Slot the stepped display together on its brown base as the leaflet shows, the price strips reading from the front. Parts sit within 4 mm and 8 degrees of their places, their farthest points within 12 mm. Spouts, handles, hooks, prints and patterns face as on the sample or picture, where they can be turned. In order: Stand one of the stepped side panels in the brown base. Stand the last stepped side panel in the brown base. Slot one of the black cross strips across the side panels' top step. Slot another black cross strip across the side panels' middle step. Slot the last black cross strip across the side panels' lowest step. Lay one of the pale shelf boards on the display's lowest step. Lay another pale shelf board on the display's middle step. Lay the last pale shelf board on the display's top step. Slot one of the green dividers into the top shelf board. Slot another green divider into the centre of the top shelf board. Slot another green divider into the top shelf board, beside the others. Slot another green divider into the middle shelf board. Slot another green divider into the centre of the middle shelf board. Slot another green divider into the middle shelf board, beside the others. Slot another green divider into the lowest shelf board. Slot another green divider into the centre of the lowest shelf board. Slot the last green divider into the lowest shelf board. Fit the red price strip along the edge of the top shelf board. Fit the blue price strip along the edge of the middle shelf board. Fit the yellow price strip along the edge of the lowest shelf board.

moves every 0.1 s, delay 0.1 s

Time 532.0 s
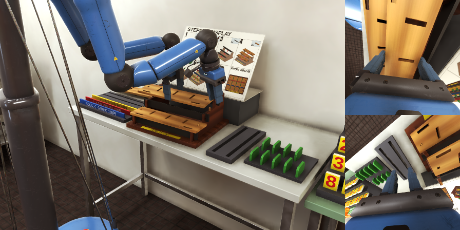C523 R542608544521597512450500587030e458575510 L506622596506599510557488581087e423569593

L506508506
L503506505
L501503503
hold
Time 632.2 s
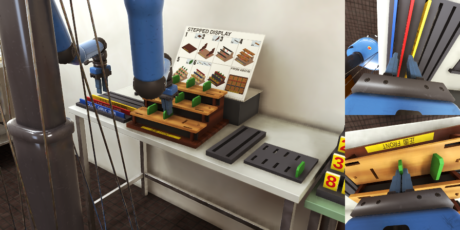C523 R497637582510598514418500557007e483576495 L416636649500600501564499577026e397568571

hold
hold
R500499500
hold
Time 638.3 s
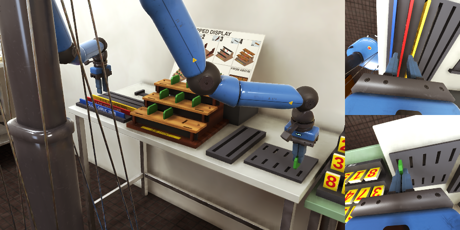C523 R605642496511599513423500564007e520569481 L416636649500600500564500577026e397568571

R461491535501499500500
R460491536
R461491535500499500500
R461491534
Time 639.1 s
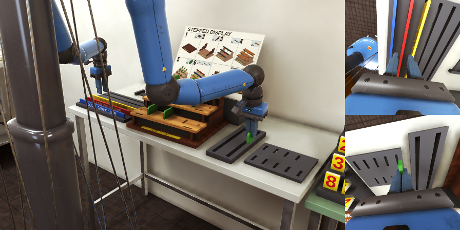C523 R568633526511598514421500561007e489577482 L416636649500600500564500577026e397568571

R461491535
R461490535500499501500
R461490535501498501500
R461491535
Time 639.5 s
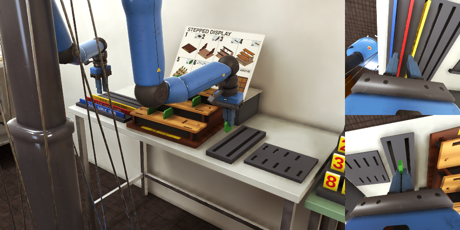C523 R552629539511599513420501560007e484577481 L416636649500600500564500577026e397568571

R461491535
R462491535500499500500
R462491536
R463491535500499501500
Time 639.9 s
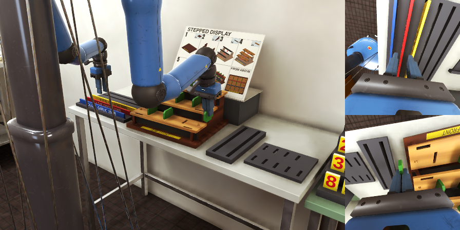C523 R534625554511598514419501559007e483577480 L416636649500600500564500577026e397568571

R466492531
R472494527501499501500
R479499520
R485505513
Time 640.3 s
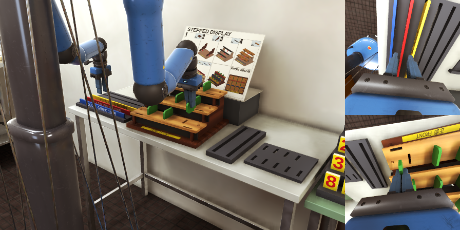C523 R519621567510599514419500558007e484577485 L416636649500600500564500577026e397568571

R493515507500499500500
R498523502
R500521500
R500515499
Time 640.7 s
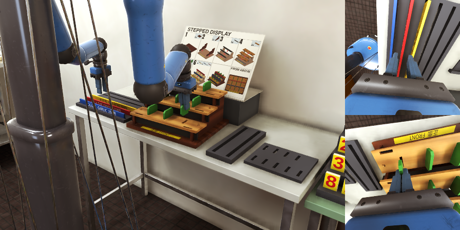C523 R514629570510599514418500557007e484577486 L416636649500600500564500577026e397568571

R500509499
R500506500
hold
hold
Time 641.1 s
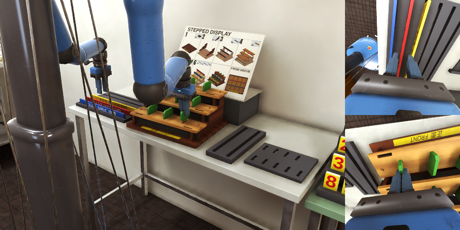C523 R515633570510599514418500557007e484577486 L416636649500600500564500577026e397568571

hold
hold
R500502499
R500504499
R500505499
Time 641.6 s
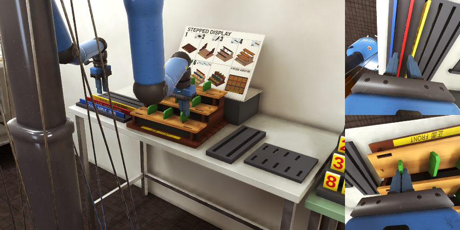C523 R515634570510599514418500557007e484577486 L416636649500600500564500577026e397568571

R500506500
R500507500
R500507500
R500508499
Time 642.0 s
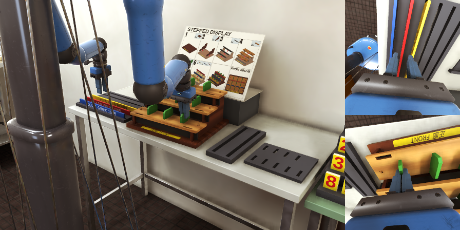C523 R515636570510598514418500557007e484577486 L416636649500600500564499577026e397568571

R500509499
R500508499
hold
hold
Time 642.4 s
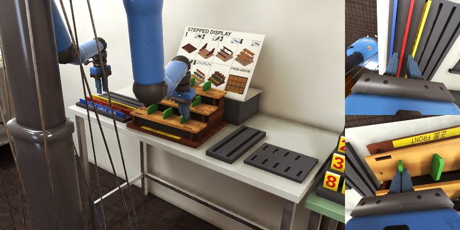C523 R515637570510598514418500557007e484577486 L416636649500600501564499577026e397568571

R500503499 L501507501
R500501499500500500521 L500514501
L500517501
R500499500 L500517501500499500500
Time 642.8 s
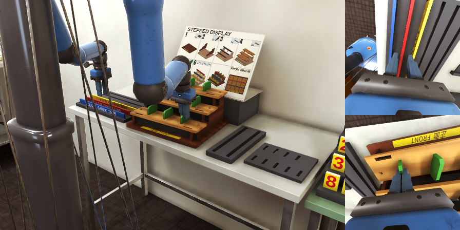C523 R515637570510598514418500557007e484577486 L416641649500600500564500577026e397567572

R500493500 L500514501
R501484499 L500510500
R504477495500502500500 L500506500
R509473490500505500500 L500503500
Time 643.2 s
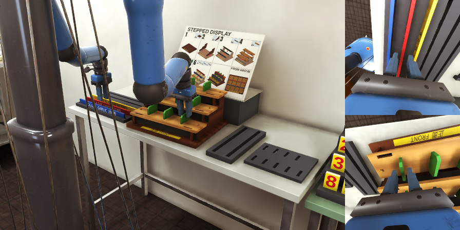C523 R515632570510598514418500558028e484577486 L416646649500600500564500577026e398566574

R518474481501509499500 L500501500
R525477473501512498500
R528478469501514498503
R529477469501515498500
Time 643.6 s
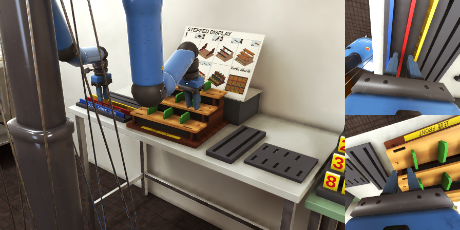C523 R526620559515598514430500571028e482577480 L416646649500600500564500577026e398566574

R528479470501514498500
R525481474501512498500
R521485478501510499500
R517488482500509499500
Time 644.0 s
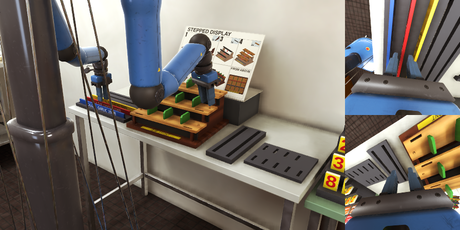C523 R537611548519597513444500583031e481577478 L416646649500600500564500577026e398566574

R512491488500506499500
R508494492500504499500
R504497495
hold
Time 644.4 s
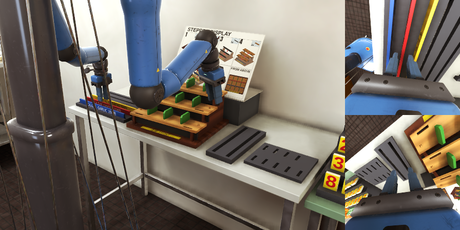C523 R542608544521597512450500587031e481577478 L416646649500600500564500577026e398566574

hold
hold
L500509500
L500517500
L499517500
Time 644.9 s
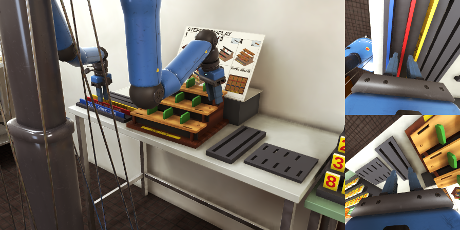C523 R541608544521597512450500587031e481577478 L416648650500600500564500577026e398566575

L499513500
R500499500 L500507500
R500499500
hold
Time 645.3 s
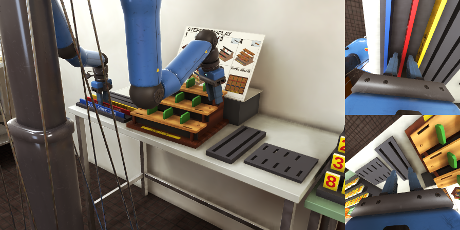C523 R542608544521597512450500587031e481577478 L416654650500600500564500577026e399564578

L500500499500500500473
hold
hold
hold
hold
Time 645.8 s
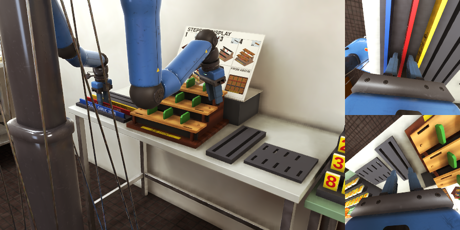C523 R542608544521597512450500587031e481577478 L416654649500600500564500577019e399564577

hold
hold
hold
L500498500
L500490500
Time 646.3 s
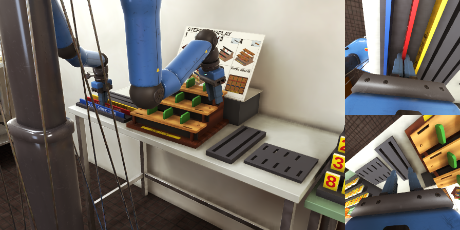C523 R542608544521597512450500587031e481577478 L416654649500600500564500577007e398564577

L501480500
L507469500
L515460500500499500500
L525458500499498500500
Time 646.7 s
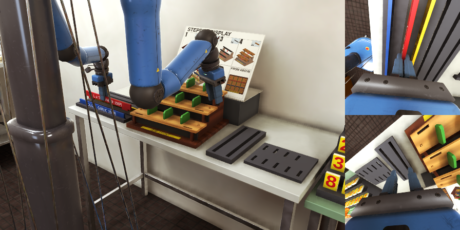C523 R541608544521597512450500587031e481577478 L418643650500600501564499577007e398566574

L533459500499497500500
L536460500500497500500
L536461500500497500500
L537462499499498500500
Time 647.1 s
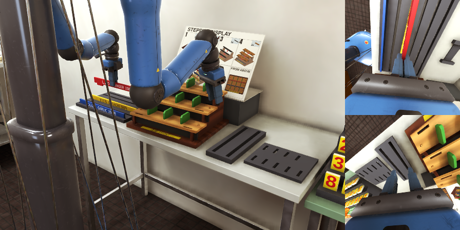C523 R542608544521597512450500587031e481577478 L434623650500600501560500580007e405564575

L539464496499498500500
L541472489
L544481482500499500500
L546489477
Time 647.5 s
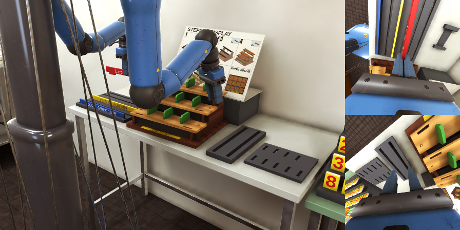C523 R541608544521597512450500587031e481577478 L453611647499600500558500582007e414561577

L546496473
L545499471
L544499471
L544499472
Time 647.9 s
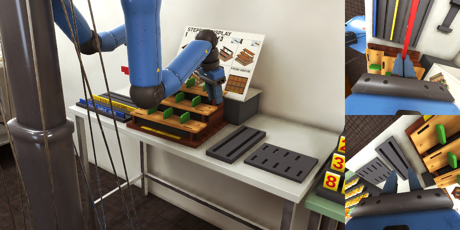C523 R542608544521597512450500587031e481577478 L471610637499600500558500582007e421560575

L545499472
L545498471
L544499471
L542499473
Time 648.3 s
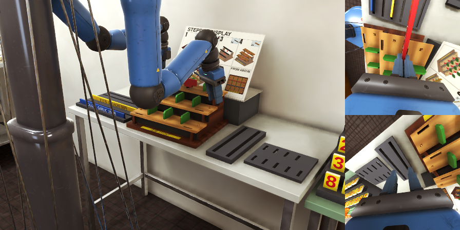C523 R542608544521597512450500587031e481577478 L494610623499600500558500582007e434554571

L539499475
L533499479
L526500484
L516504491
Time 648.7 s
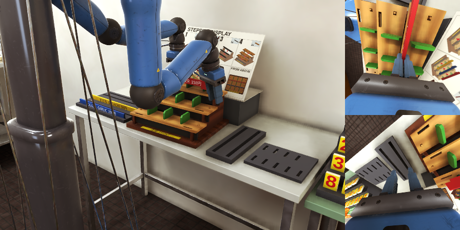C523 R542608544521597512450500587031e481577478 L508609615499600500558500582007e442549570

L508507497
L504506499
L501504500
hold
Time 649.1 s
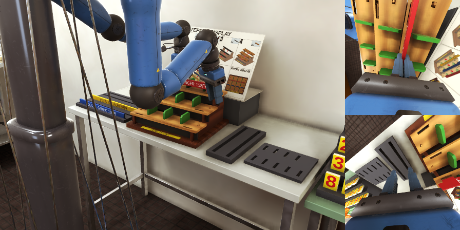C523 R542608544521597512450500587031e481577478 L512612614500600500558500582007e445546570

hold
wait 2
L500502500
L500505500
L500506500
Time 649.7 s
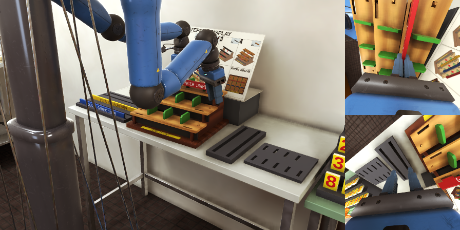C523 R542608544521597512450500587031e481577478 L512613614500600500558500582007e446545570

L500507500
L500507500
L500509500
L500510500
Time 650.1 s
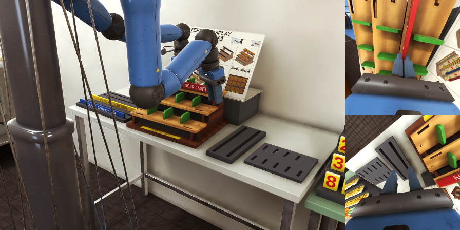C523 R541608544521597512450500587031e481577478 L512616614500600500558500582007e446544570

L500509500
L499510500
hold
hold
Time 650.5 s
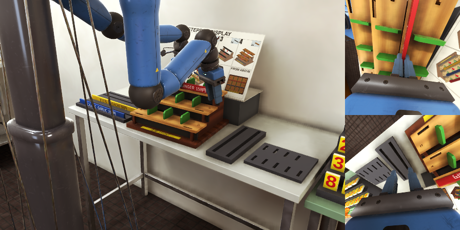C523 R541608543521597512450500587031e481577478 L512616614500600500558500582007e447544571

L499506500
L499502500500500500519
L499501500
hold
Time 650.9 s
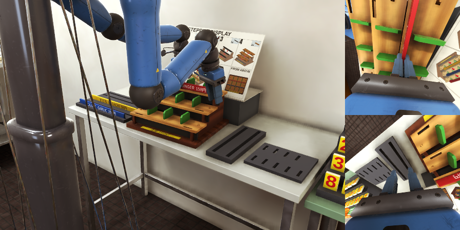C523 R542608544521597512450500587031e481577478 L512616614500600500558500582007e446545570

hold
hold
hold
hold
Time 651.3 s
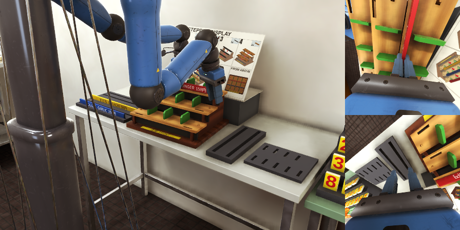C523 R542608544521597512450500587031e481577478 L512617614500600500558500582014e446545570

hold
L500498500
L500490500
L499482500
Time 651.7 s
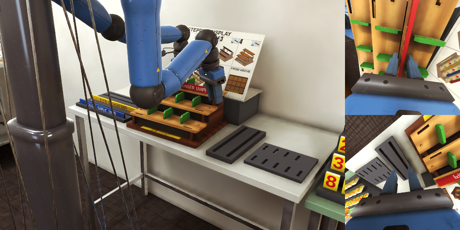C523 R542608544521597512450500587031e481577478 L511616614500600500558500582026e445546570

L494480502
L486482504
L472490508
L459498513500501501500
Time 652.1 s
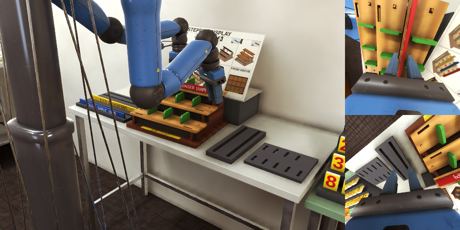C523 R542608544521597512450500587031e481577478 L507608615500600500558499582026e440551569

L452503515
L450505516499501500500
L450508516499502500500
L451511515
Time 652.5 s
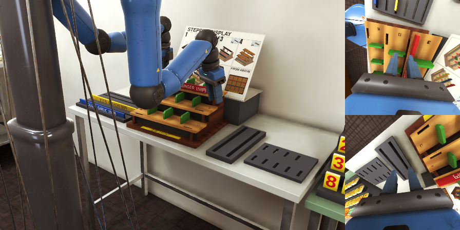C523 R542608544521597512450500587031e481577478 L489609620500600500559500581026e429559568

L452514515
L453517515500501500500
L454519514
L454521514501501501500
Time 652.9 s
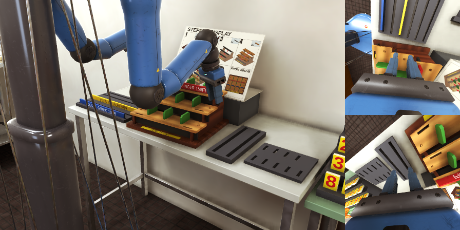C523 R542608544521597512450500587031e481577478 L464616627501600499561500580026e413567565

L454522515501501501500
L455522514500501500500
L455522514500501500500
L455522514
